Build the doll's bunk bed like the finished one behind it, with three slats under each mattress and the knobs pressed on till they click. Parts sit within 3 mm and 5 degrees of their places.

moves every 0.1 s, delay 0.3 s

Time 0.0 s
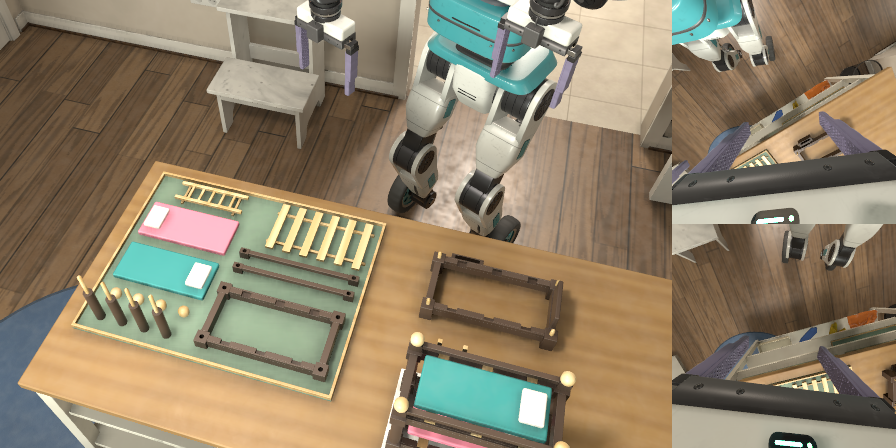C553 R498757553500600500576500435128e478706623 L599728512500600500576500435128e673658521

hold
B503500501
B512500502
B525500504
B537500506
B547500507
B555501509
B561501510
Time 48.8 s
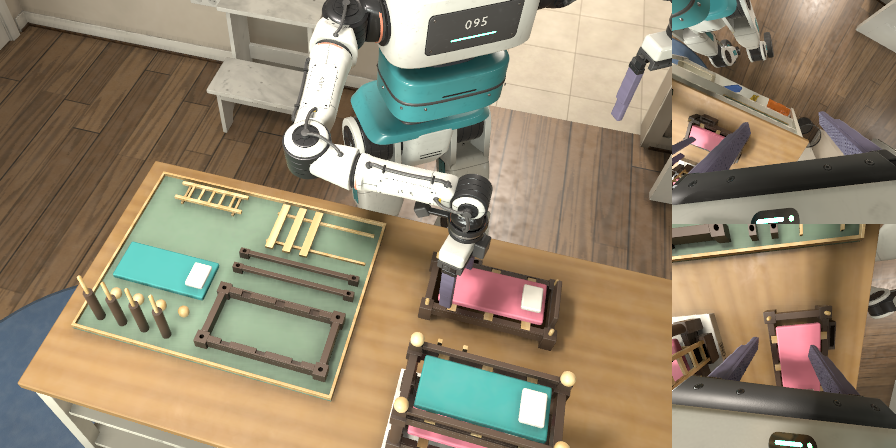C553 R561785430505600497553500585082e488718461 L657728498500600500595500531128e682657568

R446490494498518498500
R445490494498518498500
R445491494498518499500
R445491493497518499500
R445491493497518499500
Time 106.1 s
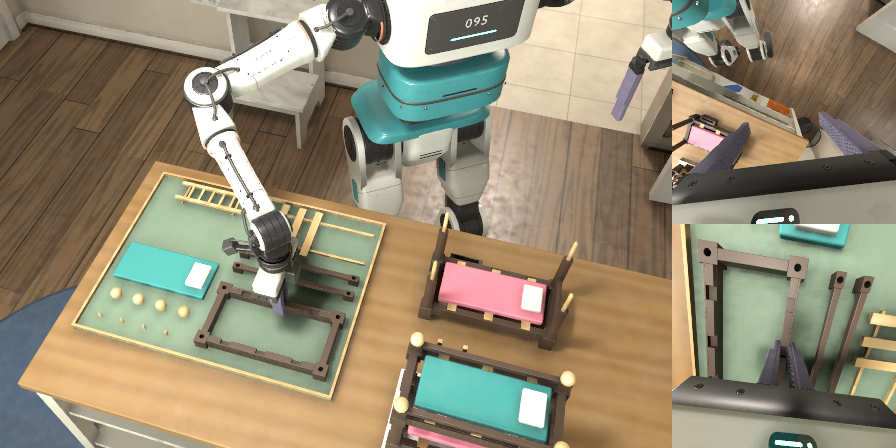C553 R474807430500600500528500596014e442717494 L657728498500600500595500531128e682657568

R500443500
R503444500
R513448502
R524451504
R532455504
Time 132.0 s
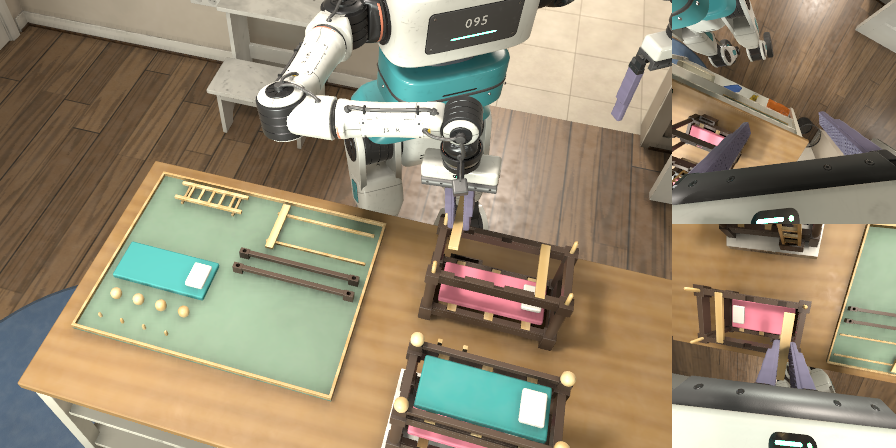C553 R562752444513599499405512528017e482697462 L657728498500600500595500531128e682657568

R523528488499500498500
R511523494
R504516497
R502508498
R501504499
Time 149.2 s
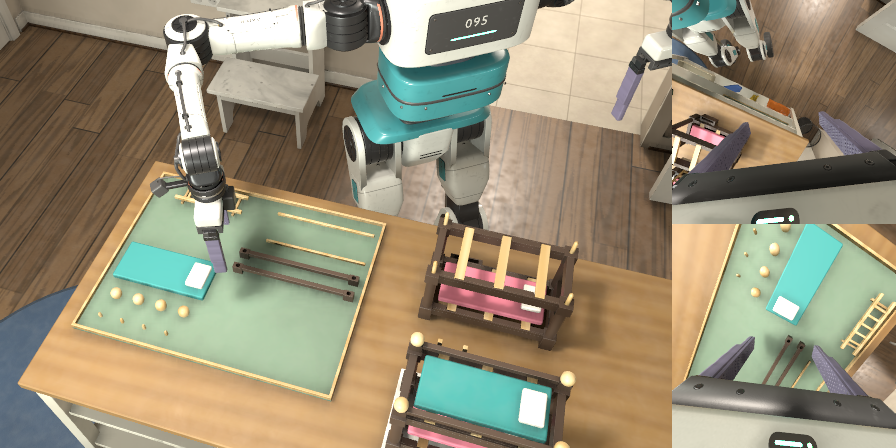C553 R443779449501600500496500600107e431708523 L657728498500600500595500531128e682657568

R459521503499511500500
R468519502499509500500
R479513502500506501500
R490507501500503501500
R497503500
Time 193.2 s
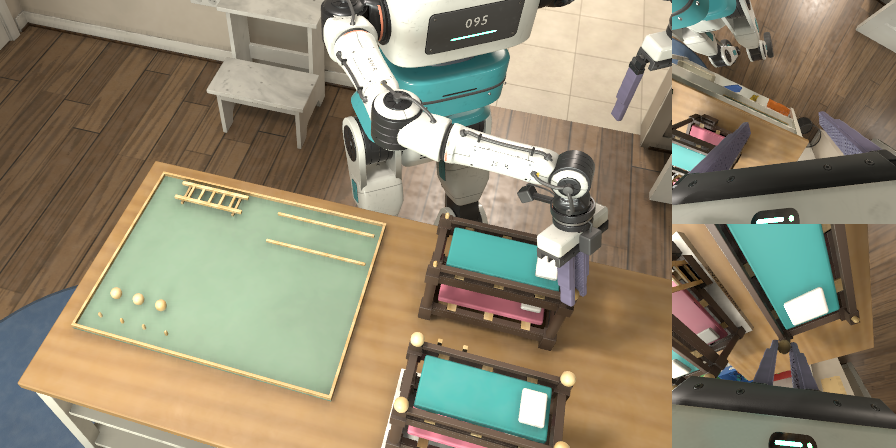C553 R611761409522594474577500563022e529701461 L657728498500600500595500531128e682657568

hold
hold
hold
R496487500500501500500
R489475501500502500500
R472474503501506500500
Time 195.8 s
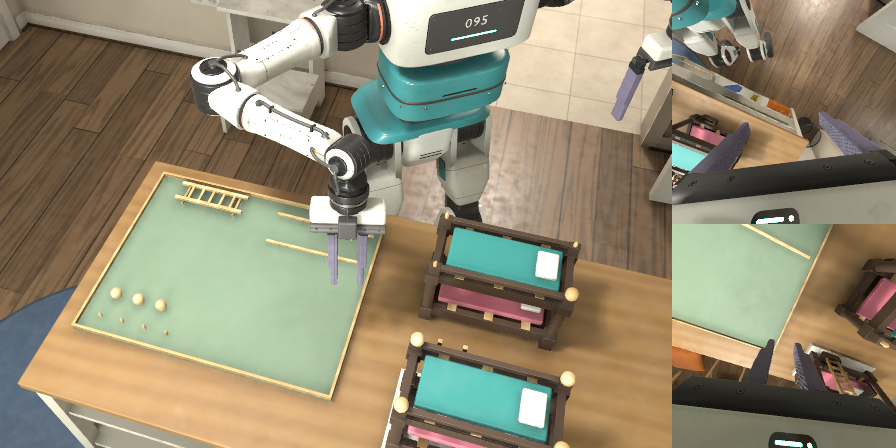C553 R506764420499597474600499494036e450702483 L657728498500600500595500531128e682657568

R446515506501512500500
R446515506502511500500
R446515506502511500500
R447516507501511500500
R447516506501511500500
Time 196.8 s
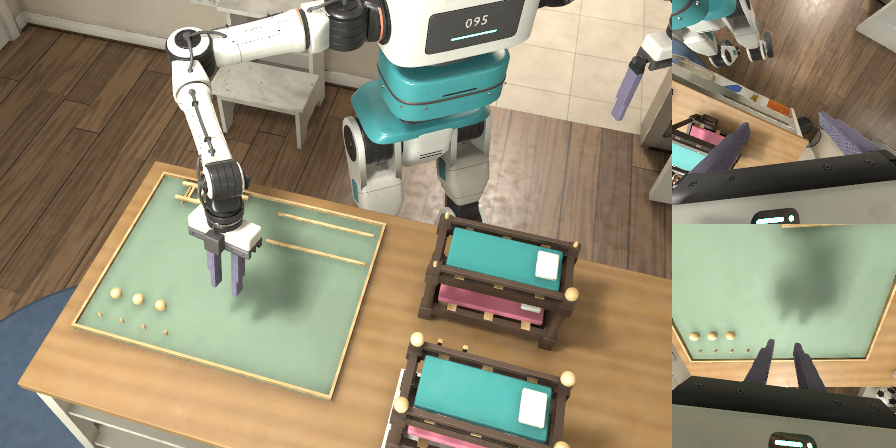C553 R447781426491598482589500454036e434706509 L657728498500600500595500531128e682657568

R450519506501510500500
R457518505501509500500
R466516504500507500500
R480512502500504500500
R490507502500502500500
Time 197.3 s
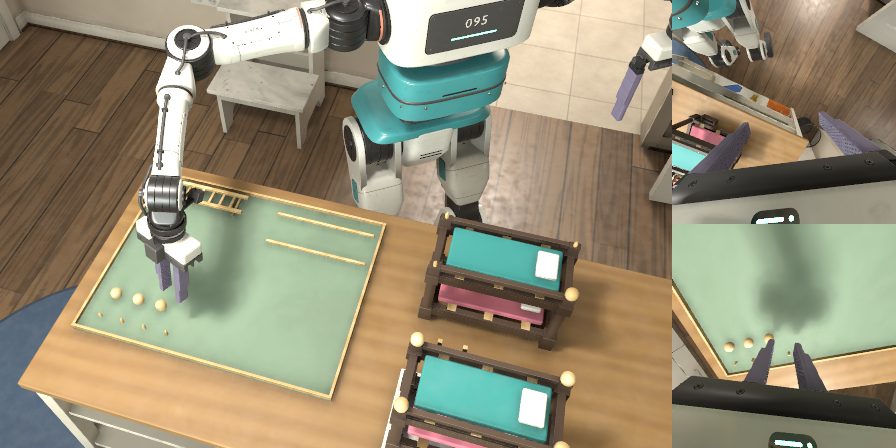C553 R419791429489598486578500437036e434706511 L657728498500600500595500531128e682657568

R497503500
hold
R500500500500500501500
R500500500
hold
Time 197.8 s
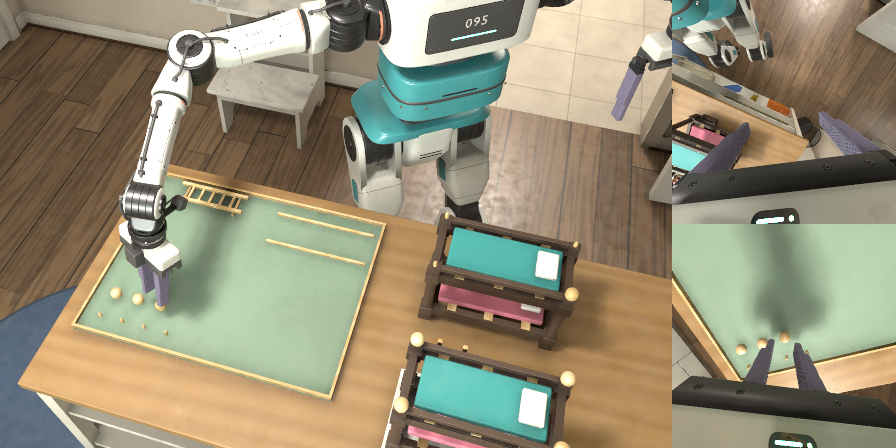C553 R411796430489599487574500433036e434707509 L657728498500600500595500531128e682657568

hold
R501509500
R501518501
R500520501
R499518500
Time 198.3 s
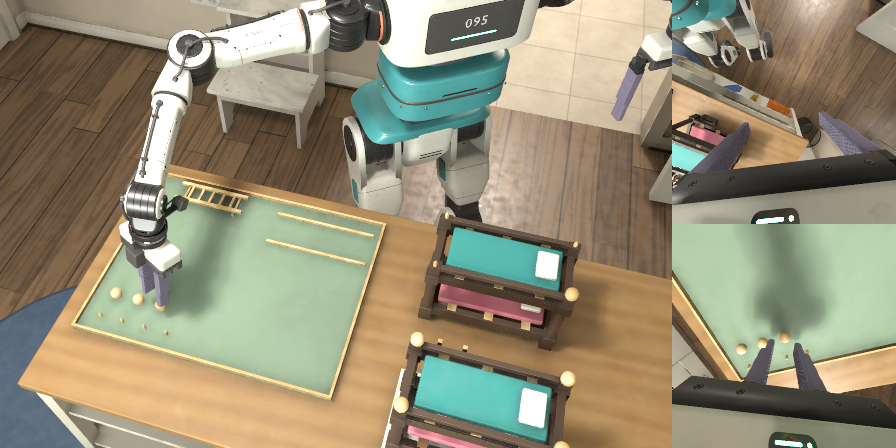C553 R411796430488598487574500433036e434707509 L657728498500600500595500531128e682657568

R499513500
R500508500
R500504501
R500502500
hold
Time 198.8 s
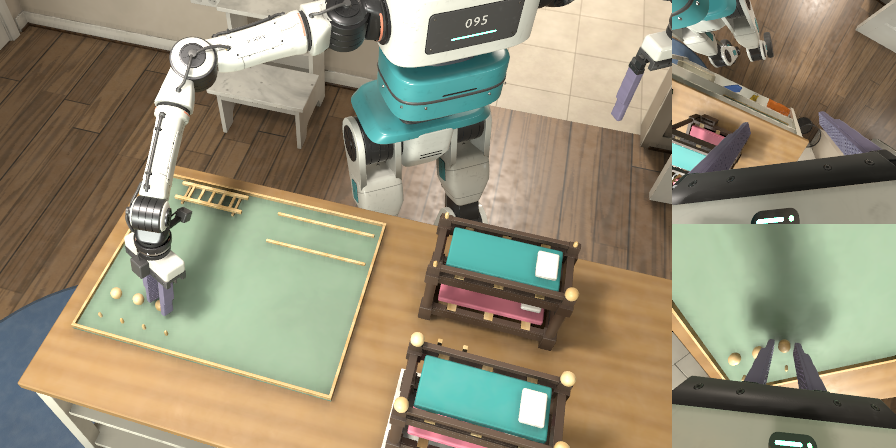C553 R411805430488598487574500433036e436708505 L657728498500600500595500531128e682657568

hold
R500500500500500500474
hold
hold
hold
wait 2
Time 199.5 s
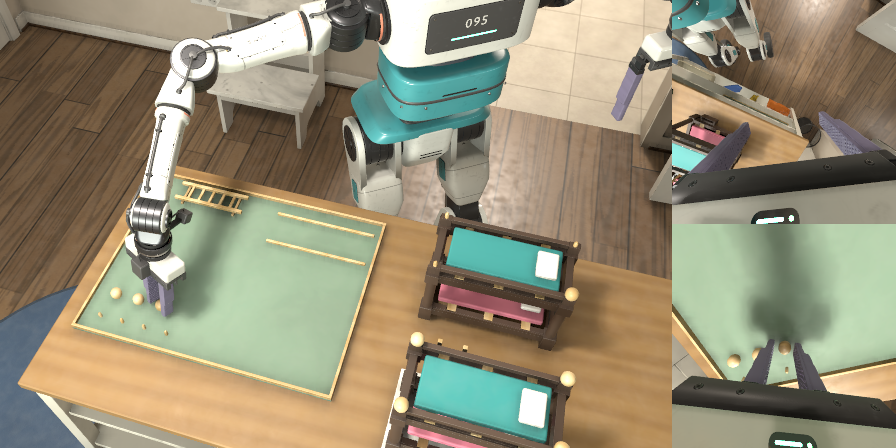C553 R411806430488598487574500433036e436708505 L657728498500600500595500531128e682657568

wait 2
R501486500
R504471500500499500500
R516462501500496500500
R530460501500494500500
R540464501501492500500
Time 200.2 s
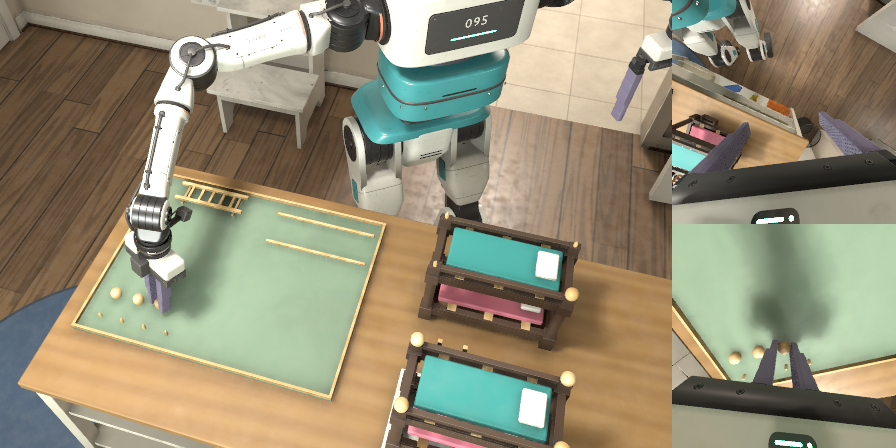C553 R411802430488598487574500433022e435708506 L657728498500600500595500531128e682657568

R546469501501490499500
R549474501501489499500
R550477502501489499500
R552479502500488499500
R553480501500488499500
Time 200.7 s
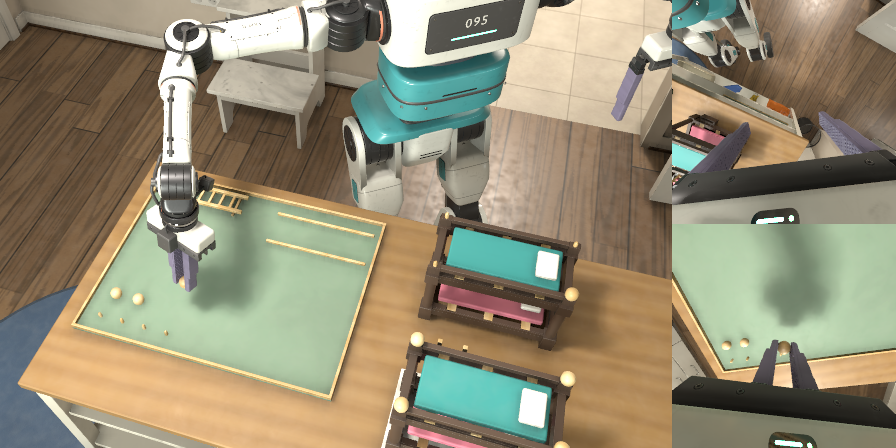C553 R430783431490598485583500444022e433705514 L657728498500600500595500531128e682657568

R554481501500488499500
R554483502501488500500
R554484502501488500500
R554484501500488499500
R555485501500488499500
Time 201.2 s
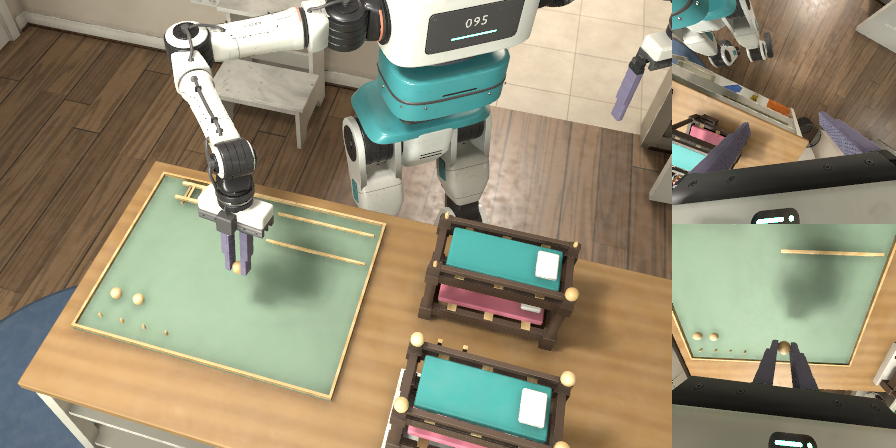C553 R459771432493598483593500464022e433704513 L657728498500600500595500531128e682657568

R555486502500488499500
R555487502500488500500e515498470 Le500500500
R555487502500488500500e518496468
R555487501500488500500e521495468
R555489502501488499500
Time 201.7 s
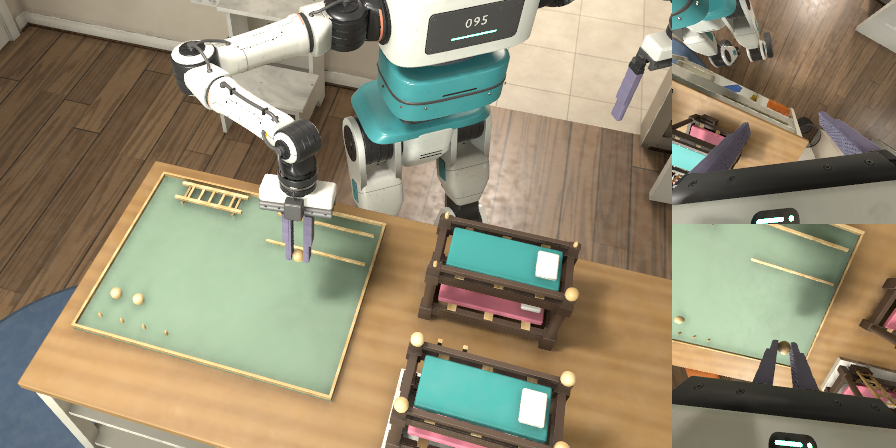C553 R489763433497598482599500486022e438706500 L657728498500600500595500531128e682657568

R555489502501488499500
R555489502500488499500
R555490502500487500500
R556491502500487500500
R556492502500488499500e539493473
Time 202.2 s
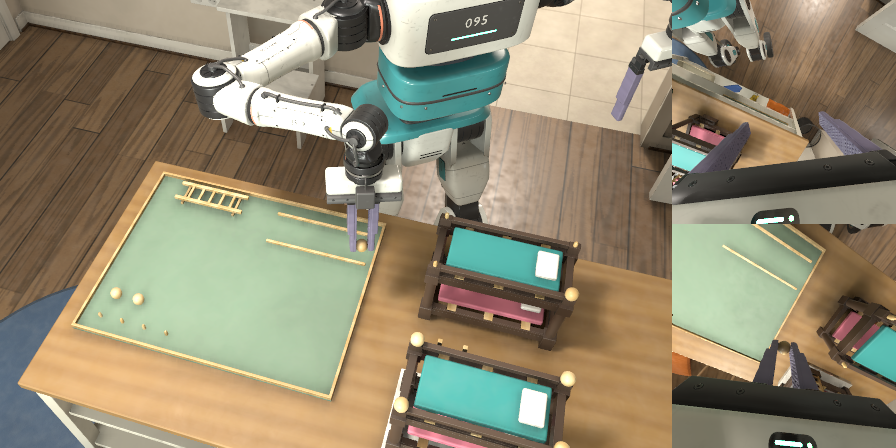C553 R519756434501598483600500508022e451703482 L657728498500600500595500531128e682657568

R555492502500488499500e541492476
R555492502499488499500e542492479
R556493502499488499500
R556494502500487499500
R556495502500487500500
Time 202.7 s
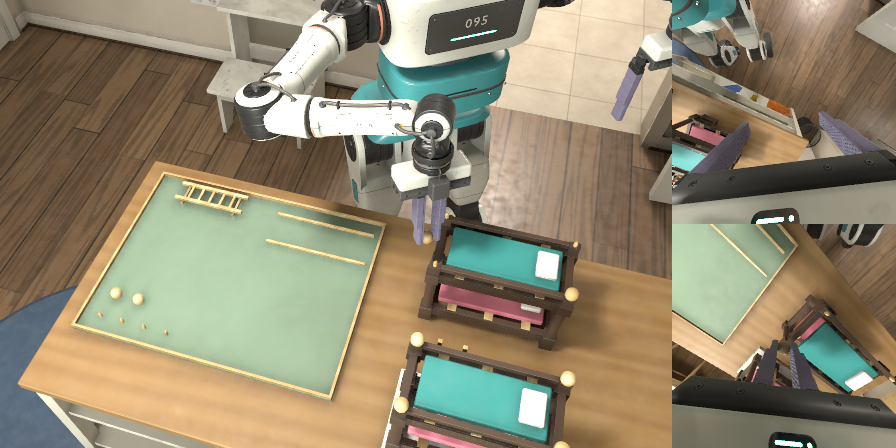C553 R549752436505599484595500531022e472700466 L657728498500600500595500531128e682657568

R556497502499488500500
R557498502499488499500
R556499502500488499500e549497498
R556501502500487499500e548495502
R556503502499487499500
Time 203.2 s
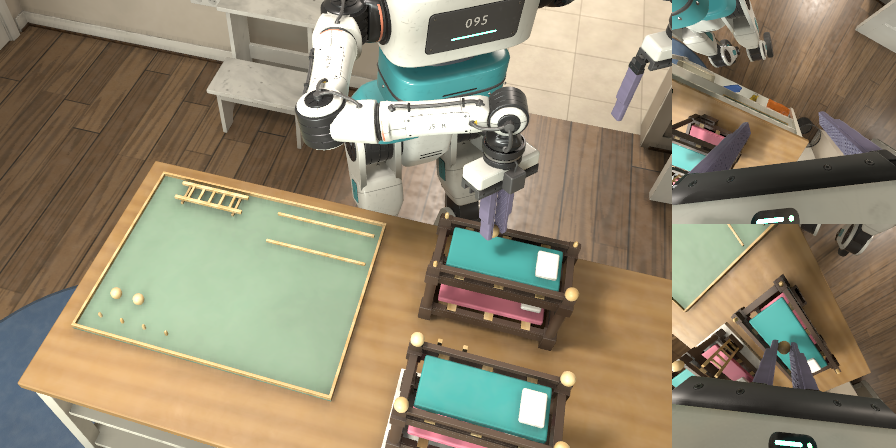C553 R579749437508599485585501552022e498698458 L657728498500600500595500531128e682657568

R554506502499488499500
R546509501499490499500
R536511501499492499500
R524510500499495499500
R513508500500497499500
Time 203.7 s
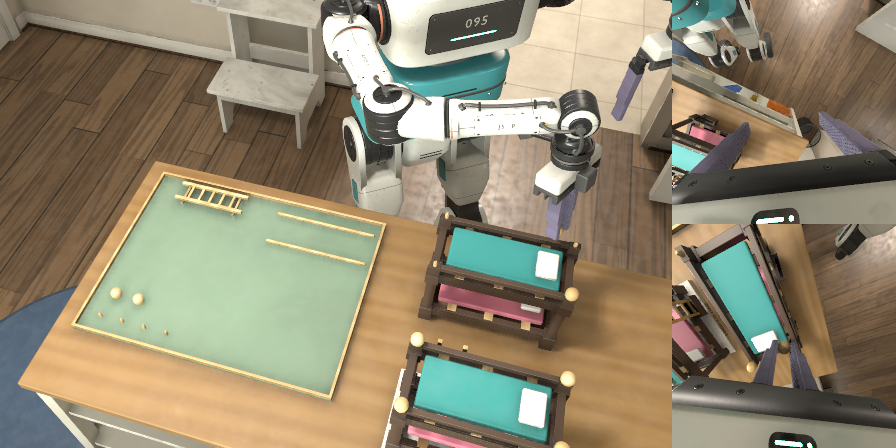C553 R609751439512599488571500571022e526697460 L657728498500600500595500531128e682657568

R506505499
R503502499
hold
hold
R499500500
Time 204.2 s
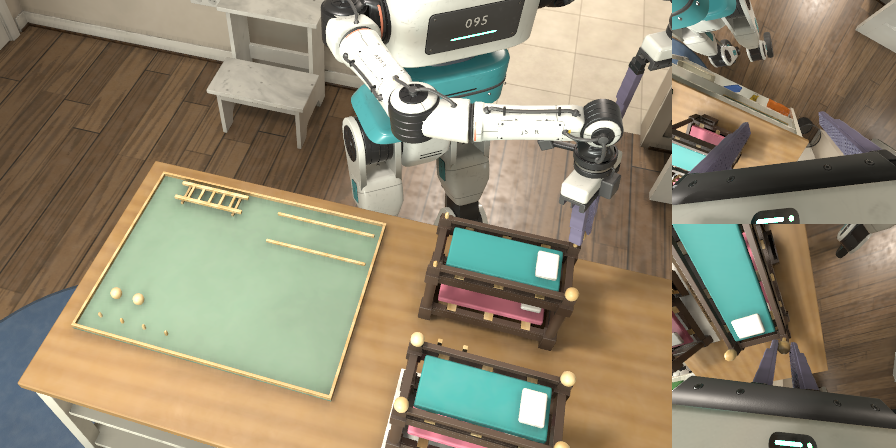C553 R619755439514598489565499576022e537699464 L657728498500600500595500531128e682657568

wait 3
R500501500
R500504500
R500506499
R499506499
R499505499
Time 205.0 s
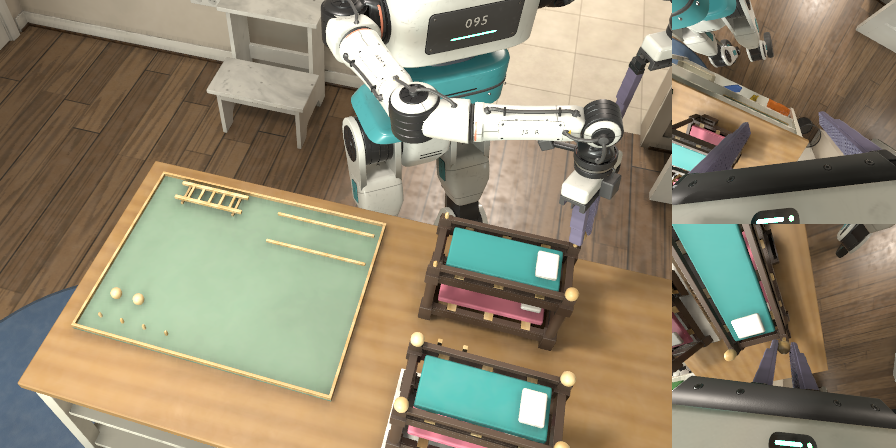C553 R619755439514598489566499576022e537699464 L657728498500600500595500531128e682657568

R500504500
R501505500
R501506500
R500506500
R500505500
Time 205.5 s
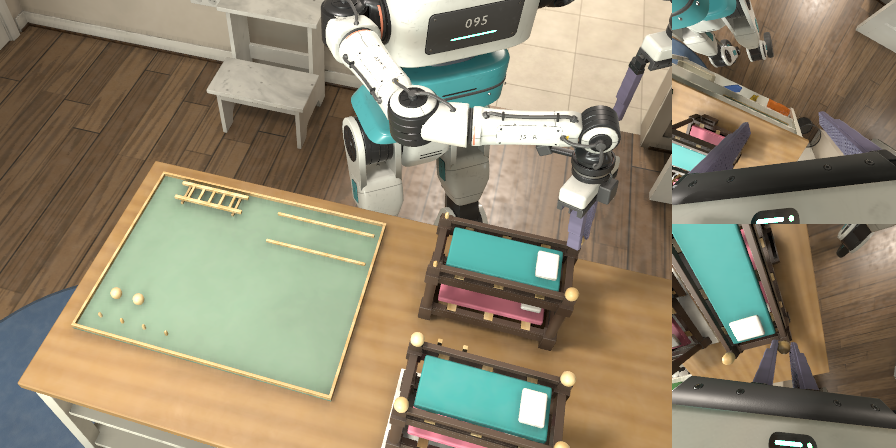C553 R619758438514598489566499575022e537701464 L657728498500600500595500531128e682657568

R500505500
R500506500
R499508500
R499510500
R499512500
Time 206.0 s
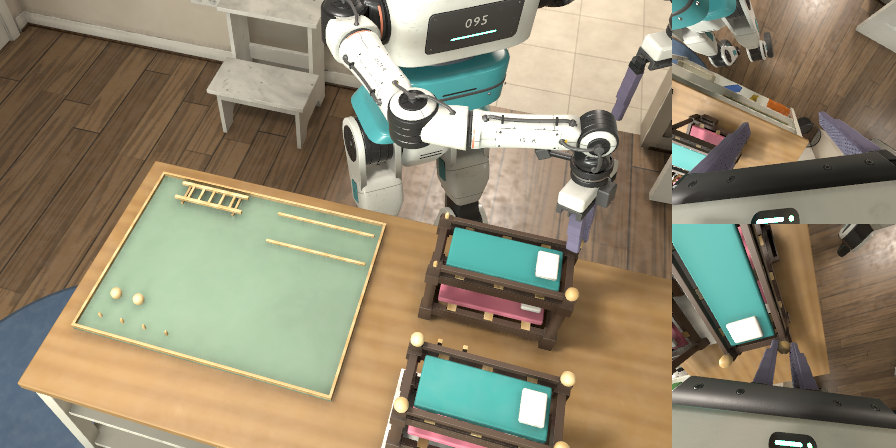C553 R619761438514598489566499576022e537702463 L657728498500600500595500531128e682657568

R499513500
R499513500
R499511500
hold
hold
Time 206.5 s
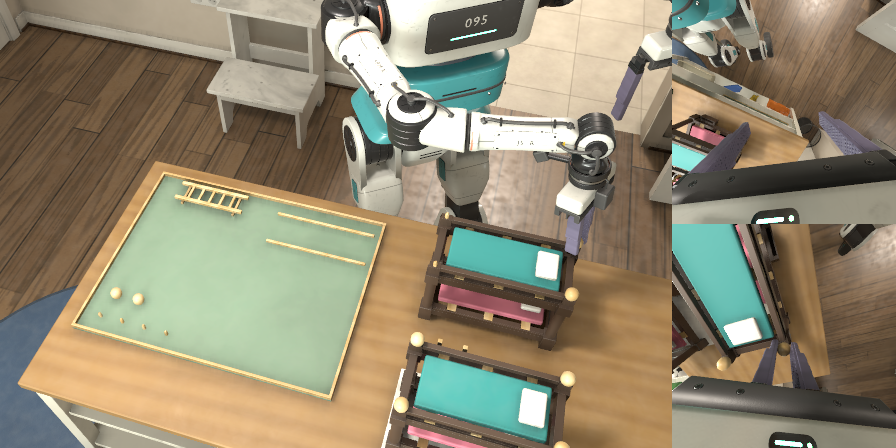C553 R619763439514598488565499576023e537704463 L657728498500600500595500531128e682657568

R500501499500500500500
hold
hold
hold
hold
R500501500500500500511
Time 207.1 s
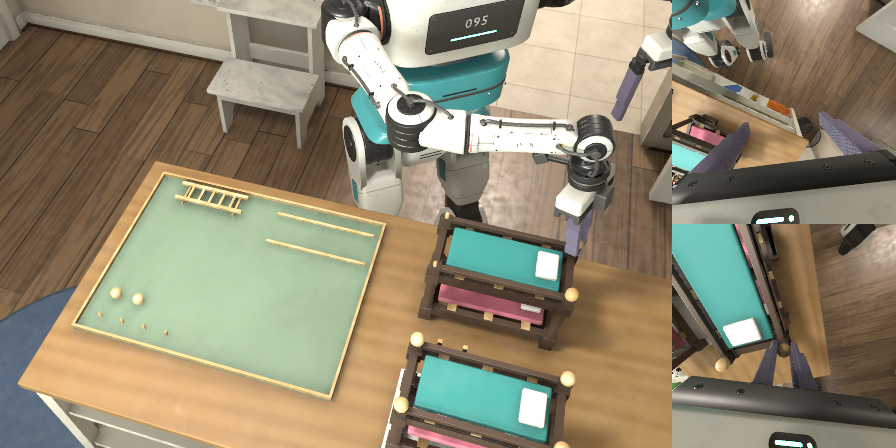C553 R619763438515598488565499576022e536704463 L657729498500600500595500531128e682657568

hold
hold
hold
hold
hold
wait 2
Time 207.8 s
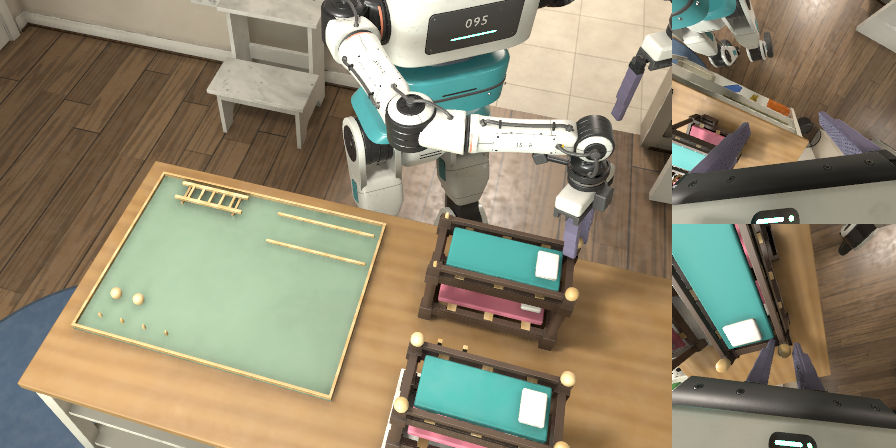C553 R619764438515598488565499576033e536704463 L657728498500600500595500531128e682657568

R500489500500500501500
R497478501500501501500
R484471501500504501500
R467472499500507500500
R453481498500510500500
R446493498501512500503e451498489
R444499499501512500500e447498493
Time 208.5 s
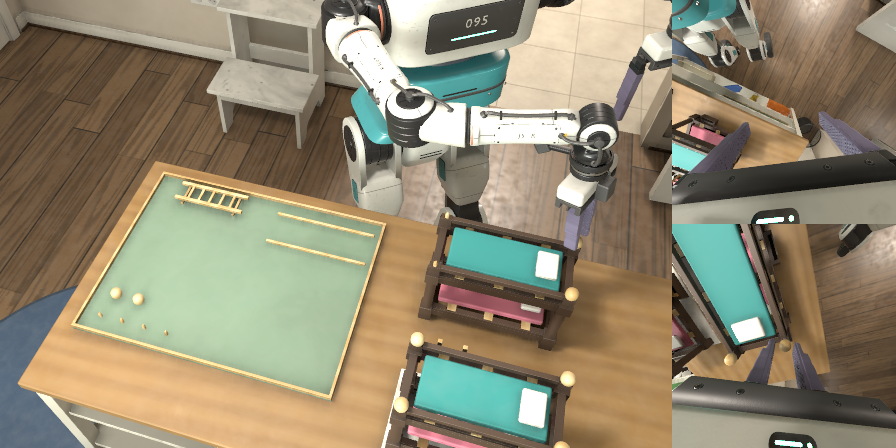C553 R616756439513598488567500574033e535700463 L657728498500600500595500531128e682657568

R443502499501512501500e447501497
R443505499501512501500
R443505499501513501500
R443507499501513501500
R443507499501512501500
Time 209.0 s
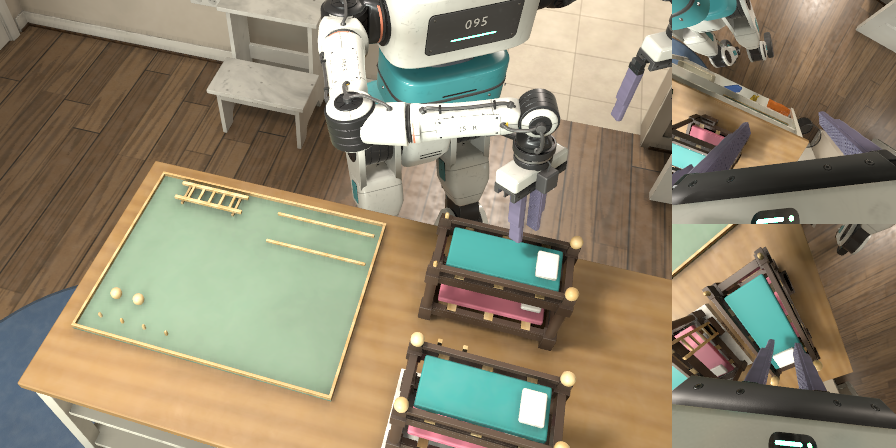C553 R588751438511598485581500558036e508699458 L657729498500600500595500531128e682658568

R444508499501512501500
R444508499501512500500e453503518
R444509499501512500500
R444510499500512501500
R444510499500512501500
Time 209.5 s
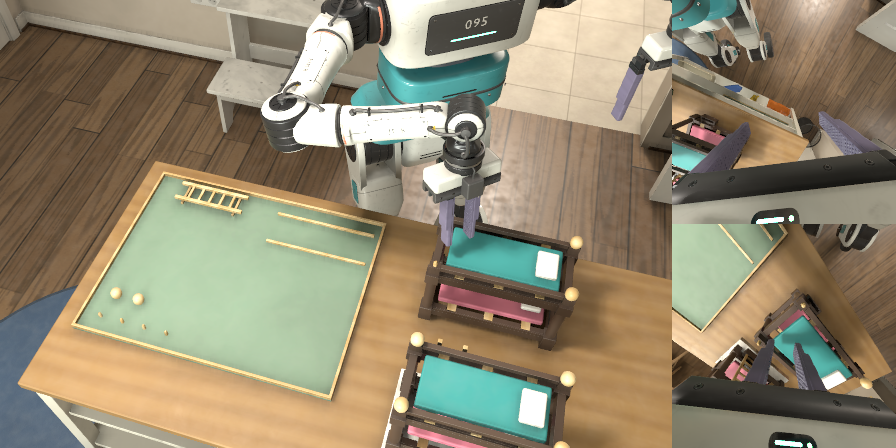C553 R557754437507598483592500538036e481703462 L657728498500600500595500531128e682658568

R445510499501512501500
R445510499501512501500
R445511499500513501500
R445511499500513500500
R445511500500512500500
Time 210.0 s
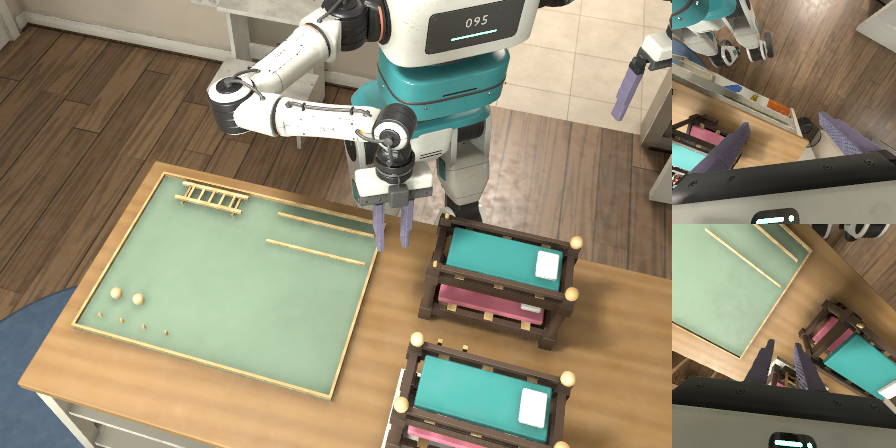C553 R527759436503598483599500516036e457705476 L657729498500600500595500531128e682657568

R445511499500512501500
R445512499500512501500
R445513499500512500500
R445513500501512500500
R445513500501512501500
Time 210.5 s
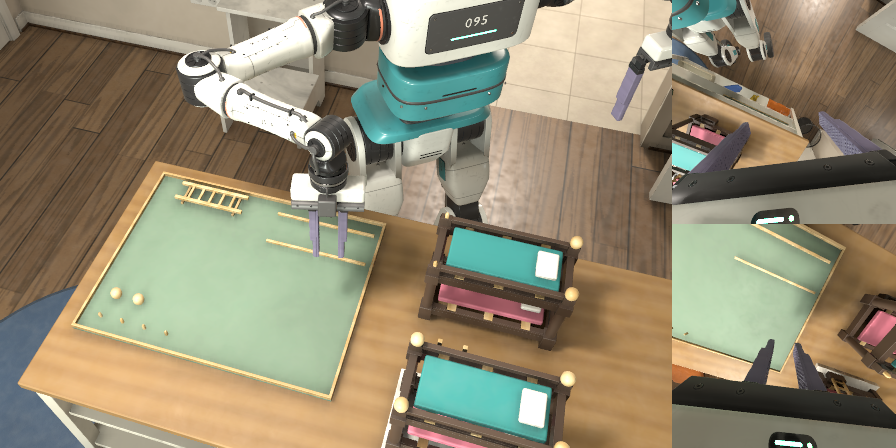C553 R497765435499598483600500493036e441706495 L657728498500600500595500531128e682657568

R446514499500512501500
R446514499500512500500e492499521
R446514499500512500500e494500518
R446515499500512501500e495499514
R446515499500512501500e497499509
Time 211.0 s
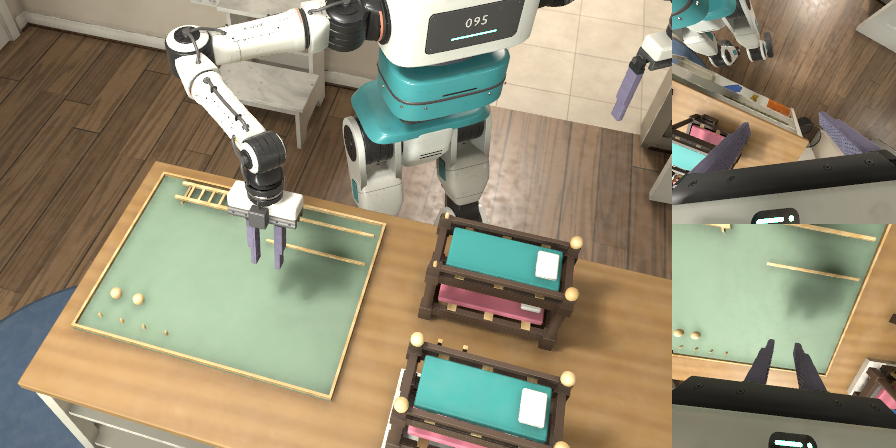C553 R467772435495599484596500471036e434704511 L657728498500600500595500531128e682657568

R446516499500512501500
R446517499499512501500
R447518500499511501500
R447519500500511500500
R449520499500511500500
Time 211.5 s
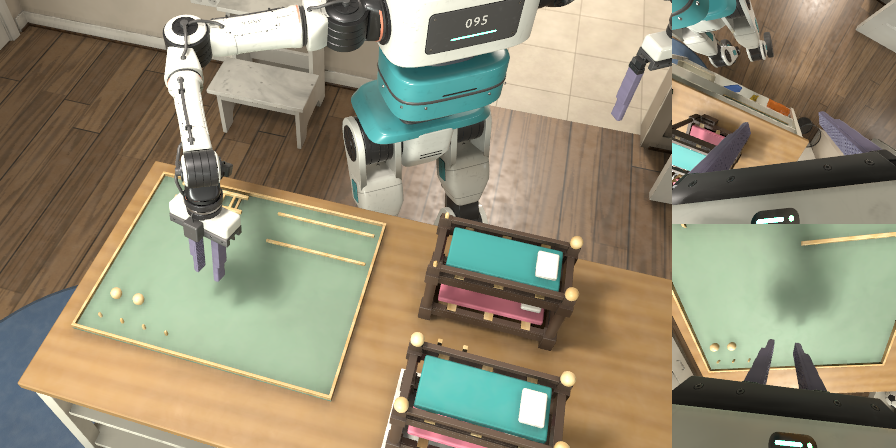C553 R437781434492599486586500450036e432704517 L657728498500600500595500531128e682657568

R450521499500511501500
R458520499500510501500
R467518500500508501500
R480513500
R490507500499502501500
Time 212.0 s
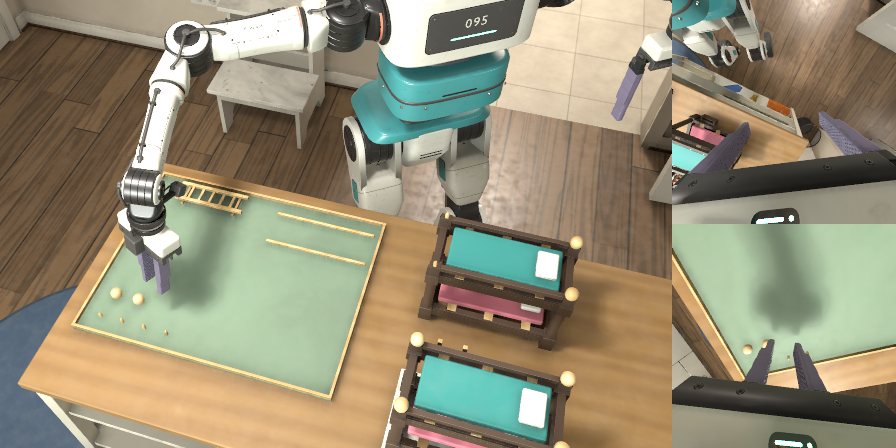C553 R409791434489599488574500433036e433705512 L657728498500600500595500531128e682657568

R496503499
hold
hold
R500500500
hold
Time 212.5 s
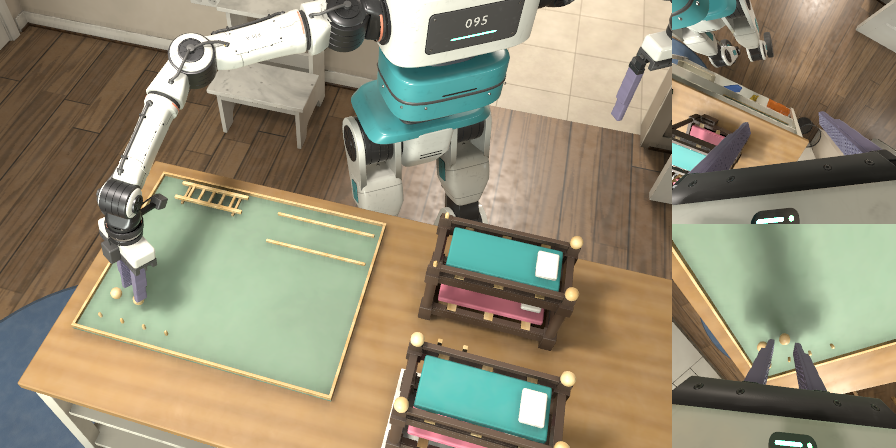C553 R399797434488599489568500427036e435707507 L657728498500600500595500531128e682657568

hold
R501508500
R501515500
R501517500
R500515500
R500511500
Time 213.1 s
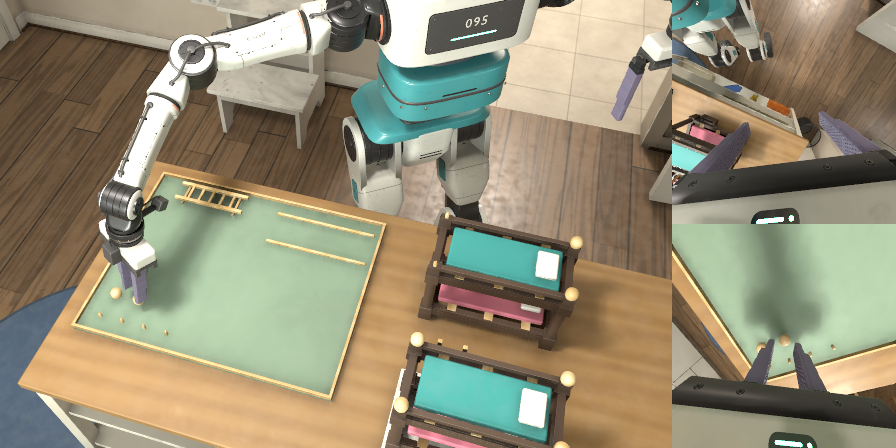C553 R399800434487599489568500427036e435707507 L657728498500600500595500531128e682657568

R500507500
R500504500
hold
hold
R500500500500500500474
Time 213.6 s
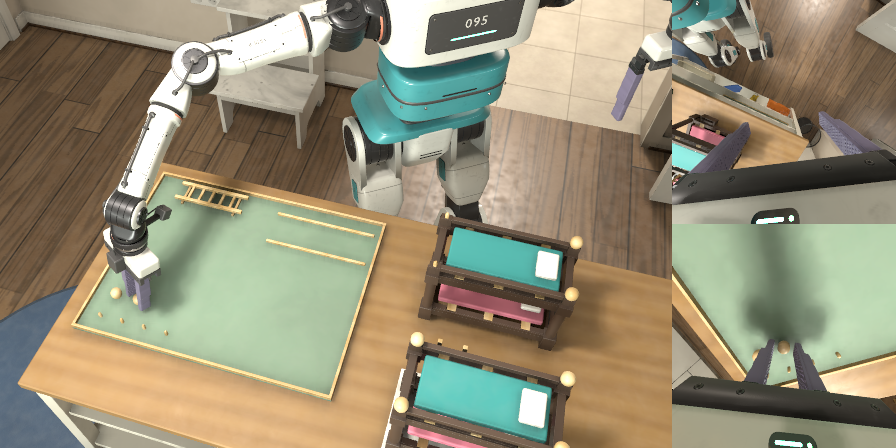C553 R399806434487599489568500427036e436709504 L657728498500600500595500531128e682657568

hold
hold
hold
hold
hold
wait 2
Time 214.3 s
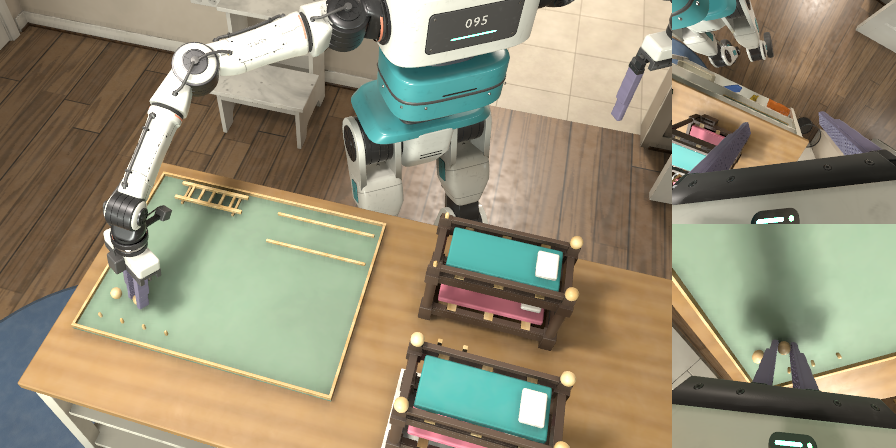C553 R399806434487599489568500427022e436709504 L657728498500600500595500531128e682657568

R500486500
R503472500
R518466500500496500500
R535468498500492500500
R546473497500490500500
R551478497500488499500
R553481498500487499500e496499509
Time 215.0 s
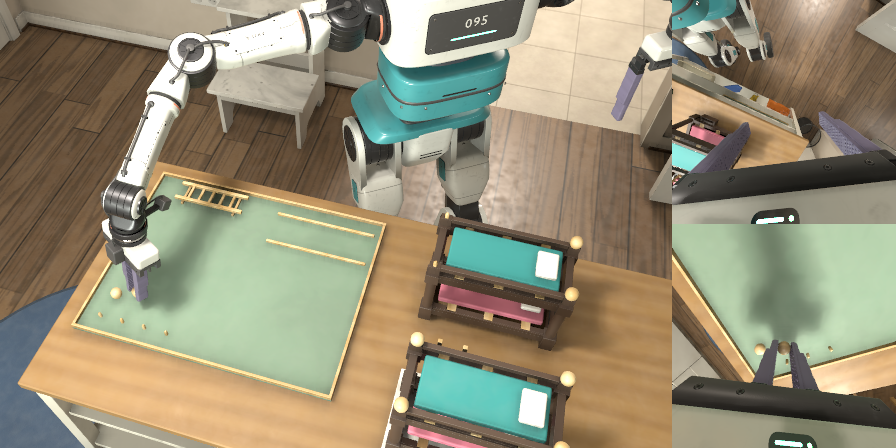C553 R402797434488599488570500429022e434706509 L657728498500600500595500531128e682657568

R554482498501488499500e498501504
R555483497501488499500e500502499
R555484497501488499500
R555484497500487499500
R555484497500487500500
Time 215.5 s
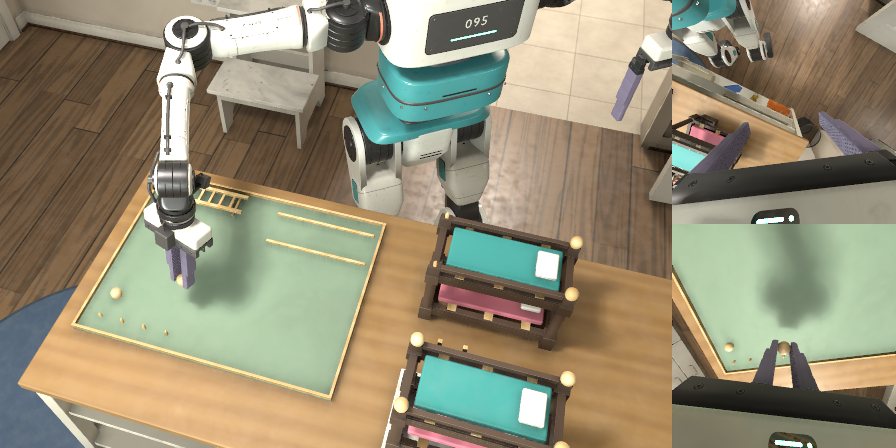C553 R429784432490598485584500445022e432704516 L657728498500600500595500531128e682657568

R555484497500488500500
R555484497501488499500
R554485498501487499500
R555485498500487499500
R555485497500488499500
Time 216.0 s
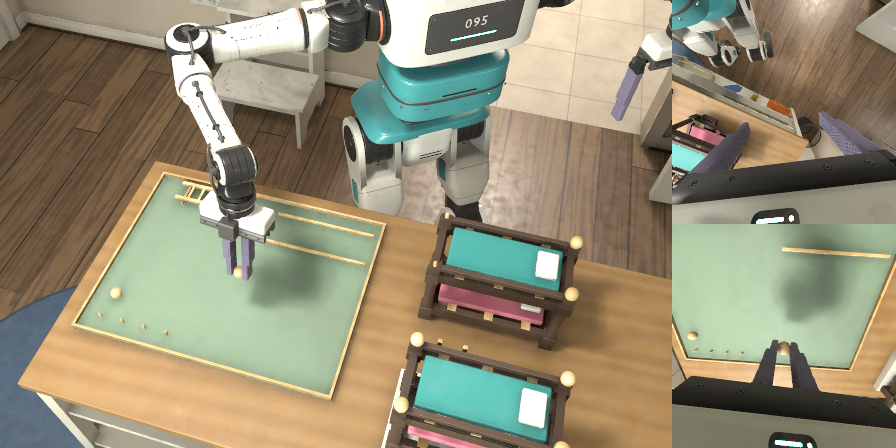C553 R459775431493598483594501466022e434705511 L657728498500600500595500531128e682657568

R555486497500488500500e515500469
R555486497500487500500e518498467
R555486498500487500500e521497466
R555486498501488499500
R555486497500488499500
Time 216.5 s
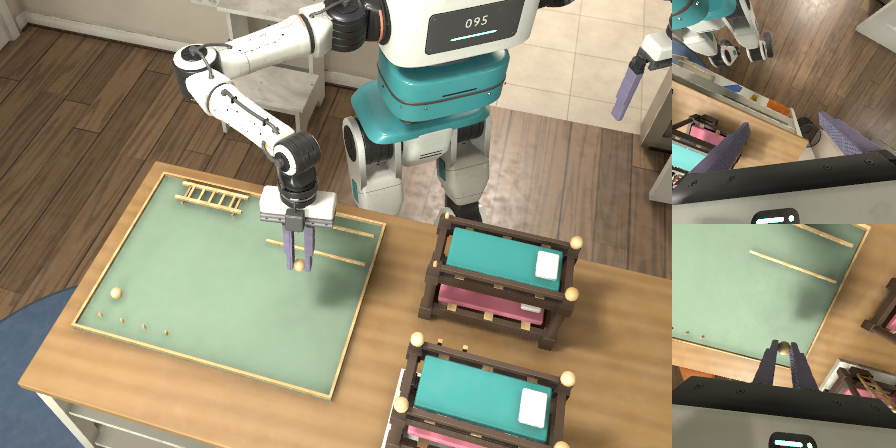C553 R489767430498599483599500489022e440706496 L657728498500600500595500531128e682657568

R555487497500487499500
R556488498500487500500
R556489497500487500500e537493471
R555490497500488500500
R547492498500490499500
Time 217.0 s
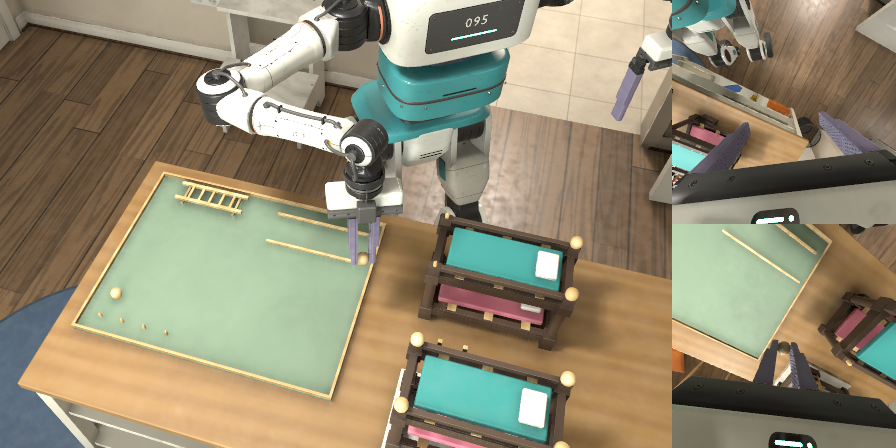C553 R519759429502599483599500513022e454705478 L657728498500600500595500531128e682657568

R538495499500491499500
R526499499499493499500
R516502499
R507503499500499500500
hold
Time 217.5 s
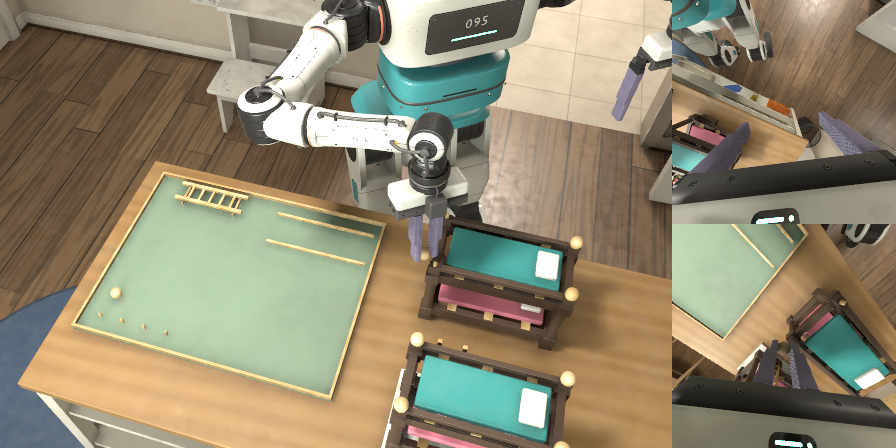C553 R546754428505599485594500534022e474703465 L657728498500600500595500531128e682657568

R500501500
hold
hold
hold
hold
R500501500
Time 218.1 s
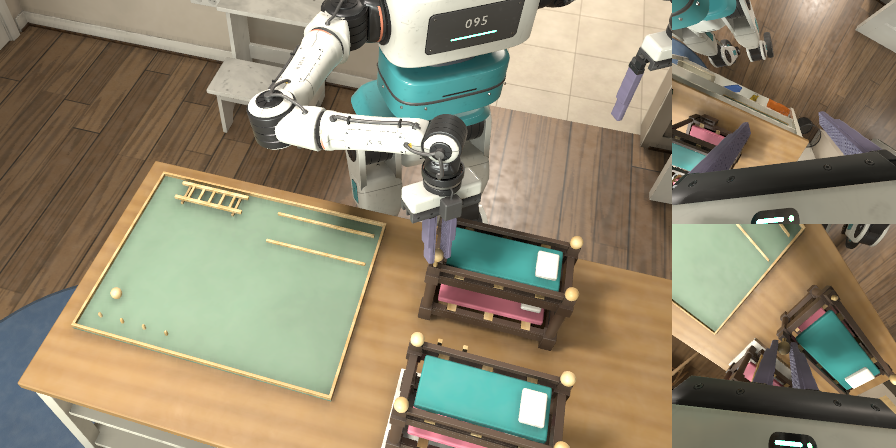C553 R550755427506599485593500537022e477703464 L657728498500600500595500531128e682657568

R500503500
R500505500
R500505500
R501505500
R501505500
R500505500
R500506500
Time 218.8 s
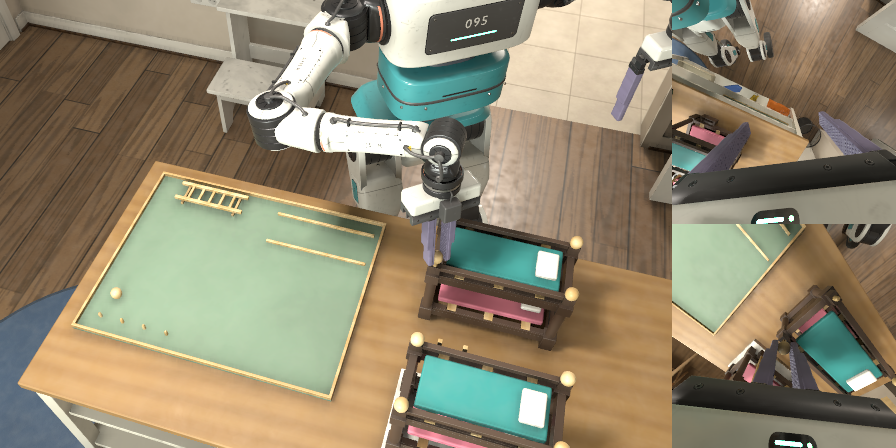C553 R550757427506599485593500536022e477704464 L657728498500600500595500531128e682657568

R500506500
R500506500
R500505500
R500505500
R500508500
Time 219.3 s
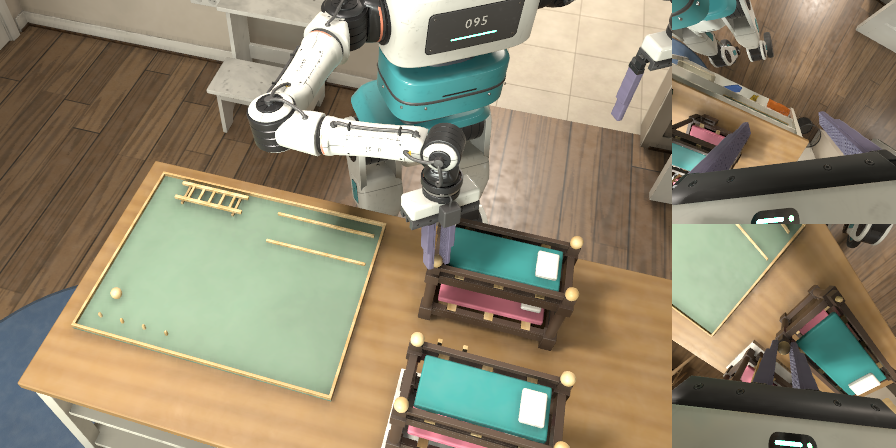C553 R550760427506599485593500537022e477705464 L657728498500600500595500531128e682657568

R500510500
R499512501
R499513501501500500500
R499513501
R500501500501500500500
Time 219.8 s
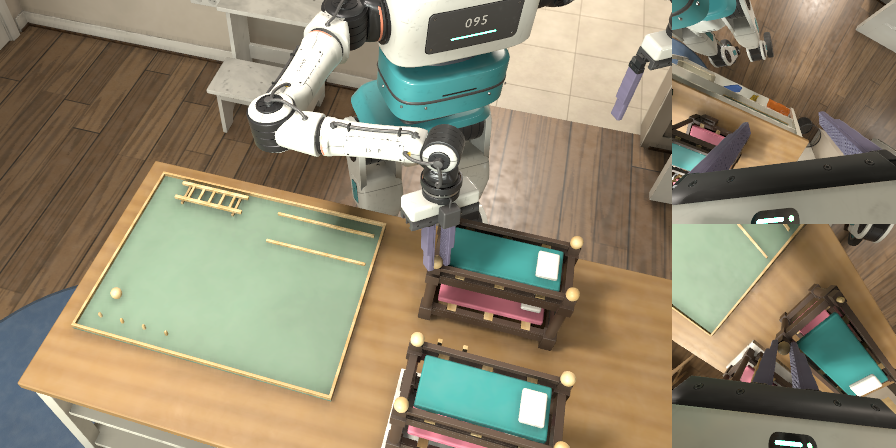C553 R551761427506598483593500536022e477706464 L657728498500600500595500531128e682657568

hold
hold
hold
hold
hold
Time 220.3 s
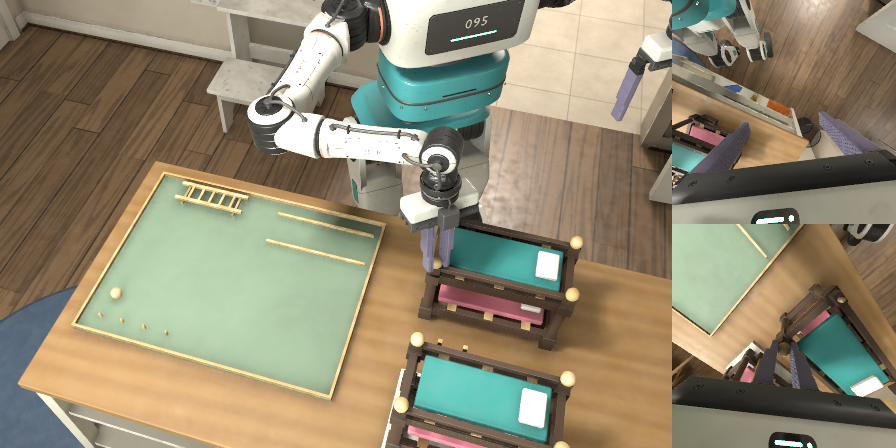C553 R550762427506599484593500536022e476706464 L657729498500600500595500531128e682657568

R500501501501500500511
hold
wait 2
R500500500
hold
hold
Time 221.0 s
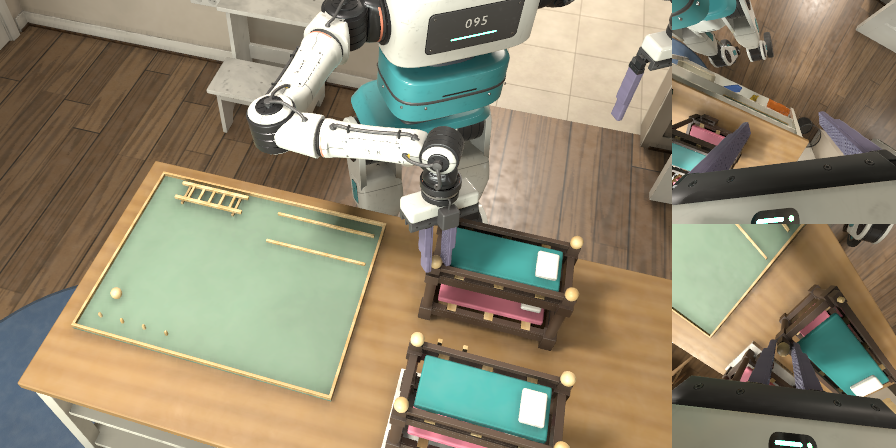C553 R550762428506599484593500536033e477706464 L657728498500600500595500531128e682657568

hold
R498486500
R493473500499501500500
R475474501499505500500
R456484503499510500503
R446494502499512499500
R443501503499512500500
